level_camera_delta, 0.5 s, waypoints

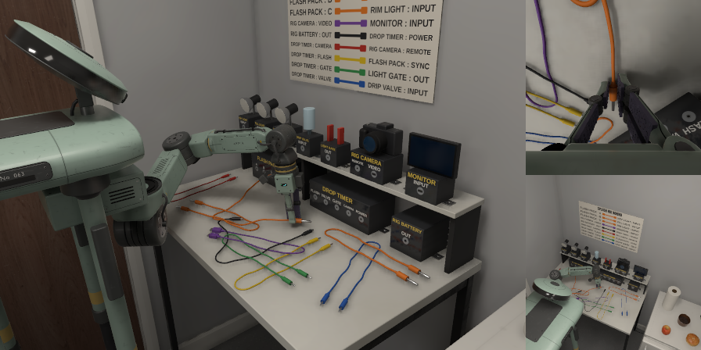R 57 596 1134, 10 99 -3, 29 0 96, 13. Base. Camera 630, -2 37 93, 100 6 0

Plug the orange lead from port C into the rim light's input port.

R423329530500462501487
